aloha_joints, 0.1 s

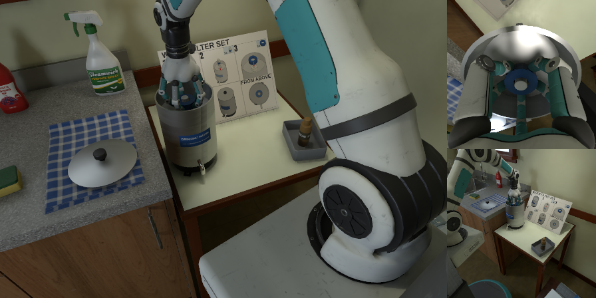R joints 1 38 89 0 52 -170, 657 -15 230, 1 0 -100, -98 20 -1, 50, tips 0 -34 146, 31 -10 146, 19 26 145, -20 26 145, -32 -11 146. Torso joints 715. Base. Camera -35 282 741, 62 -38 -69, -55 -84 -4
[0.026, 0.661, 1.560, -0.002, 0.912, -2.970, 0.31, 0.000, -0.034, 0.146, 0.031, -0.010, 0.146, 0.019, 0.026, 0.145, -0.020, 0.026, 0.145, -0.032, -0.011, 0.146, 0.715, 0.000, 0.000, 0.000]

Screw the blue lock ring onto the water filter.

[0.028, 0.670, 1.548, 0.005, 0.927, -2.906, 0.22, 0.000, -0.003, 0.128, -0.010, 0.003, 0.118, -0.005, -0.007, 0.119, 0.004, -0.007, 0.120, 0.010, 0.001, 0.118, 0.715, 0.000, 0.000, 0.000]
